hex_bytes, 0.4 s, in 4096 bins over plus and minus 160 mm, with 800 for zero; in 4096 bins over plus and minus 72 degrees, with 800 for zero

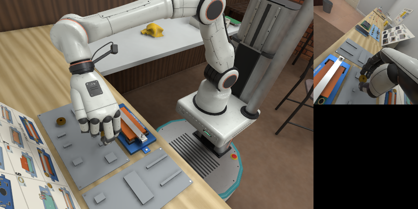R -94 523 431, 0 100 -2, 57 -1 -82, 21, tips 21 42 176, 34 85 178, 8 83 178, -14 60 80, -31 60 73. Base. Camera 616, 8 67 74, 99 -12 0

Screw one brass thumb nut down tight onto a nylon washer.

BA39767F77FC802723F5980580E7FE7FA7F07F98008008007F58117F5800800800800800800
